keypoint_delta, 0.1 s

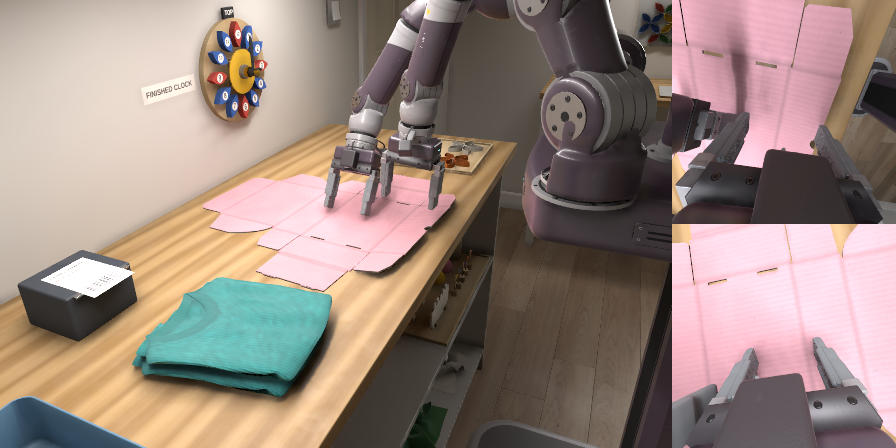R 9 472 1069, -25 88 -41, -86 0 51, 79. L 135 434 1025, -7 100 5, 86 8 -51, 94. Base. Camera 492, -1 43 90, 100 3 0

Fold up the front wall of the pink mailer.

R502511497505500500497500504 L522518486500499500500500500 B500500500
